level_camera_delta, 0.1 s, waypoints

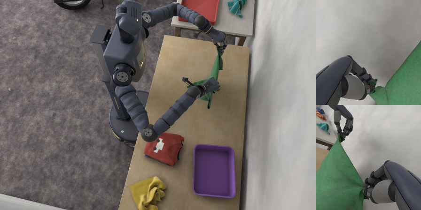R 293 1280 766, 34 90 26, 72 -43 54, 0, tips 15 43 124, 21 54 126, 3 49 126, -13 47 122, -27 49 110. L 374 1274 1039, 36 90 -25, -74 44 50, 0, tips 15 -39 125, 20 -54 127, 4 -53 126, -13 -47 122, -28 -49 109. Base. Camera 2382, -2 89 45, 100 2 0

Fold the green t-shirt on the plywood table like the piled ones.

R512478476503500496501t504534481i499478490m502489493r500500500l500500500 L498486486498498498500t505463481i499523489m500510494r500500500l500500500 B500500500
